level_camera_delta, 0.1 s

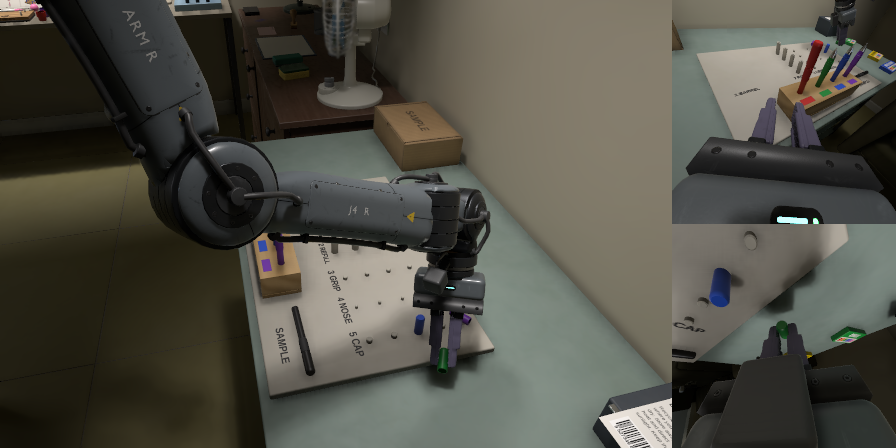R 158 573 450, -4 88 -47, 96 -9 -25, 14. L -206 531 873, 86 34 -38, -40 0 -91, 25. Base. Camera 1409, 0 60 80, 100 0 0

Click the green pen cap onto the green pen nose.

R464482536516505484486 L500500501500500500500 B500500500
